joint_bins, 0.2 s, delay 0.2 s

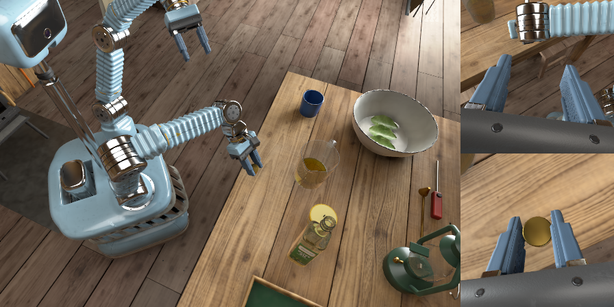R joints -6 3 4 100 -56 76 -96, 484 -362 60, 26 -52 -81, -88 -47 1, 31. L joints -45 20 -1 46 18 86 140, 391 -90 345, 12 -79 -60, -99 -11 -6, 56. Torso joints 252. Camera 209 -764 869, 23 50 -84, 93 -37 3

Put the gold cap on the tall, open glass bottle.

128 128 128 129 128 127 129 3 128 128 128 128 128 128 128 152 128
